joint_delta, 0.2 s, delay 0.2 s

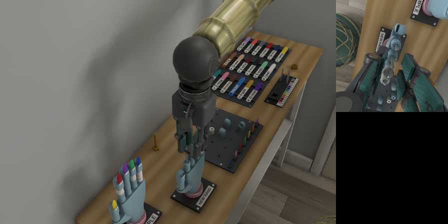R joints 119 -10 84 93 -62 -77 -5, 476 382 189, -1 3 -100, 97 23 -1, 26. Torso joints 499. Camera 107 793 791, 55 -50 -67, -70 -72 -3

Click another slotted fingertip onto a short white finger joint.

R490529534503495455347500
